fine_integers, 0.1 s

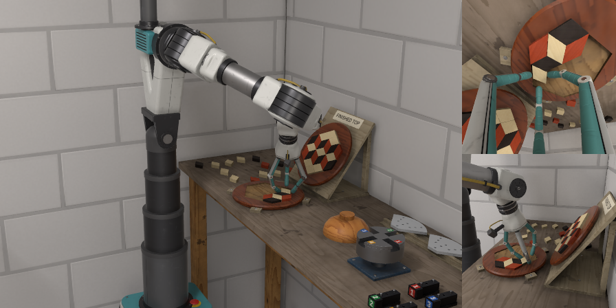R 395 -160 833, 16 29 -94, -51 84 17, 36, tips 0 -25 198, 23 15 200, -18 11 198. Base. Camera -618 -1912 1596, 40 87 -30, 91 -42 0
39454,-16006,83321,-7392,27888,3515,3584,0,-2484,19816,2289,1457,19970,-1815,1053,19760,0,0,0

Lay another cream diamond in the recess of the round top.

39502,-15979,83612,-7416,27873,3548,3836,0,-2873,19911,2346,1435,19968,-1773,1043,19753,-10,4,2
